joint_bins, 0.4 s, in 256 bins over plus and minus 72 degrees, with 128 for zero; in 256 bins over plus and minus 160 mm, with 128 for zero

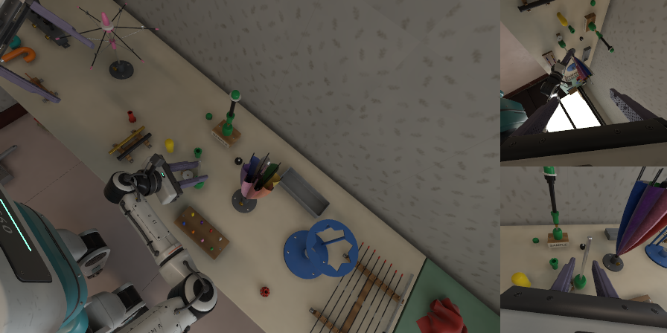R joints 50 7 -89 99 -5 -98 93, 508 14 121, 81 -10 -58, -12 -99 0, 42. L joints -16 51 52 129 -59 81 -62, 350 270 410, 47 -81 -35, 85 30 43, 128. Torso joints 388. Base. Camera 302 -236 935, 39 19 -90, 75 -63 19

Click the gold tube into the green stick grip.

128 127 126 137 128 117 129 83 137 142 108 109 140 125 125 255 128 128 128 128
